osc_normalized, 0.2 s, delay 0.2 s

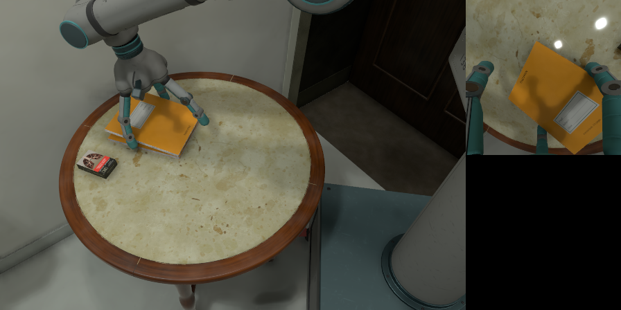R 665 -175 553, -27 5 -96, 95 -18 -27, 177, tips 0 -106 179, 84 45 182, -83 44 182. Camera 404 434 1198, 10 -62 -77, -99 -15 0

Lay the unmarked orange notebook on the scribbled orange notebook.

[-0.004, -0.006, -0.028, -0.009, -0.024, 0.000, -0.76, 0.000, 0.000, 0.000, 0.000, 0.000, 0.000, 0.000, 0.000, 0.000]
